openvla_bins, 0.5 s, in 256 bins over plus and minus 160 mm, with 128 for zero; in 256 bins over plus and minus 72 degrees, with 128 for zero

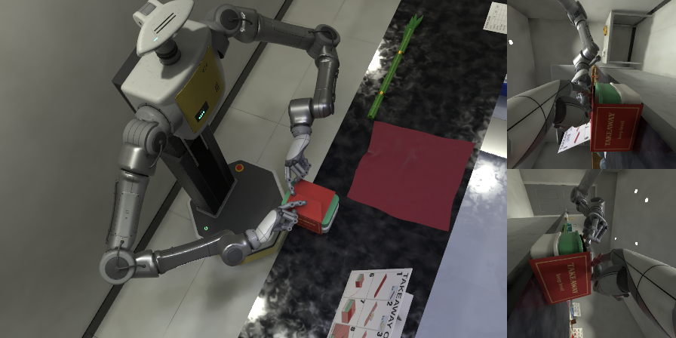R 148 174 1420, 95 18 26, 22 -97 -11, 0, tips 27 85 102, 32 119 131, 5 44 71, -11 41 63. L 181 38 1476, 54 83 13, 72 -53 45, 0, tips 27 -85 102, 31 -119 131, 5 -44 70, -11 -40 63. Base. Camera 1451, -17 -44 -88

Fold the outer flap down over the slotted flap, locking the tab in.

127 130 127 128 128 128 0 128 128 128 128 128 128 128 128 128 128 128 128 127 129 128 128 128 128 0 128 128 128 128 128 128 128 128 128 128 128 128 128 128 128
